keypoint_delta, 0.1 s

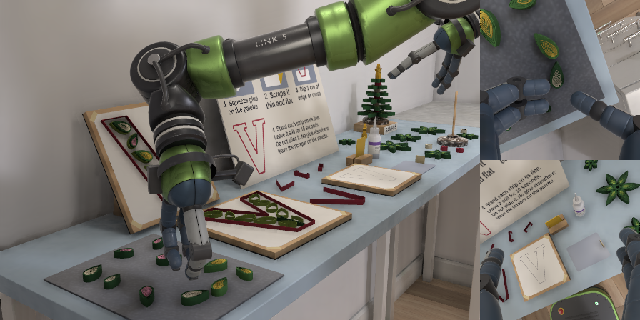R 385 125 1198, -47 78 42, 83 24 50, 126, tips 0 -75 146, 12 74 147, -12 74 147. L -63 288 599, 2 100 -7, 33 -8 -94, 21, tips 0 19 130, 12 -18 131, -12 -18 131. Base. Camera 330, 0 24 97, 100 1 0

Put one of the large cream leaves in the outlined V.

R500500500 L500505504505500505503499495t500500500i500500500m500500500 B500500500
